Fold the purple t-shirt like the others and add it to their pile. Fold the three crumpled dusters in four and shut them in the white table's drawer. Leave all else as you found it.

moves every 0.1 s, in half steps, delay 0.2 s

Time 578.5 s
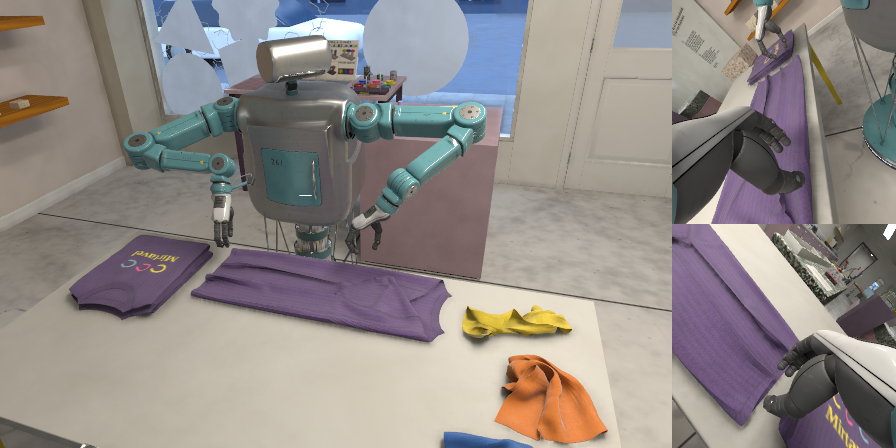C529 R411682570500600504494504400042t515519624i521575625m504576625e342625615 L513683550500600501599500516042t515482624i521425626m504425625e592606587

R502502500498472500500 L419496463498510500500
R504502502498472498500t501499500 L419496463498512502500t500501500
R504502502498472498500 L419496465500512502500
R502502502498472500500e492484514 L417494465500512500500e432532432
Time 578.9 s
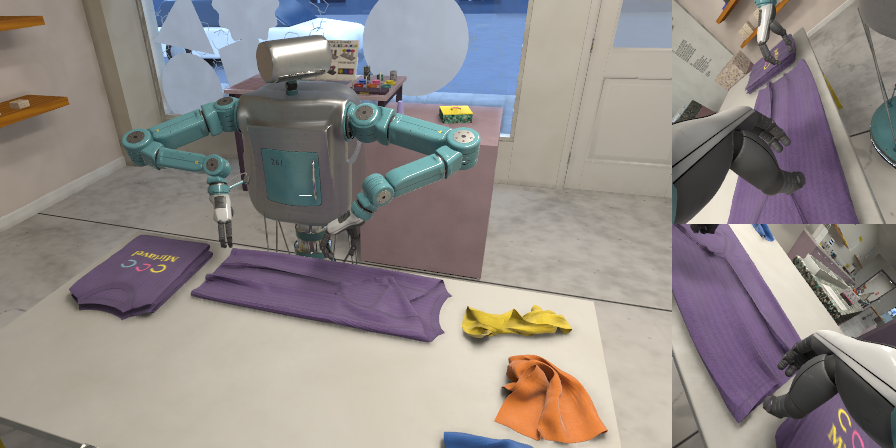C529 R412683570500600503514503401043t515518624i521576625m504576625e340623619 L495682543500600500600500508044t515482624i521424626m504424625e584619570

R502502500498472500500 L417494463498512500500
R504502500498472498500t500499500i500501500 L419496463498512500500i500499500m500499500
R504502502498474498500 L419496465500510500500
R502502502498474500500 L419496465498510500500
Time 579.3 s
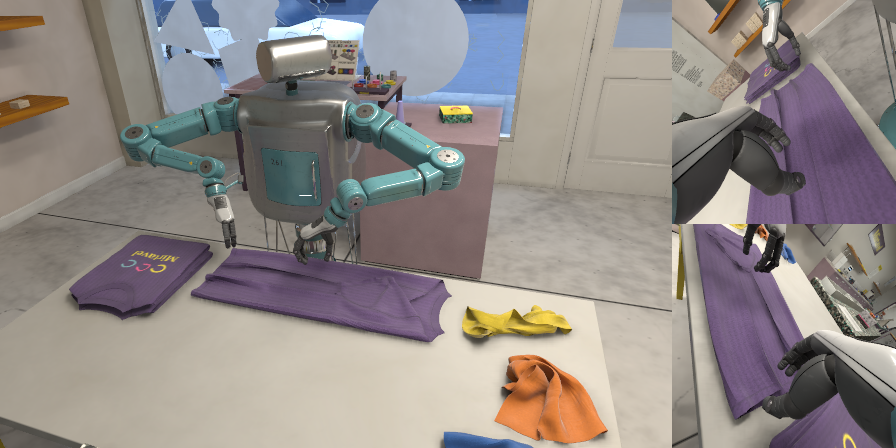C529 R412683571500600501537501407044t515517624i521576625m504577625e337620623 L476681534500600500600500498044t515483624i521424626m504423625e565628553

R502504502498472500500 L419498467498512500500
R504504500498472498500 L423500473500512502500
R504506500500474498500 L424504485500510502500
R504506500500476500500 L428508496498508502500
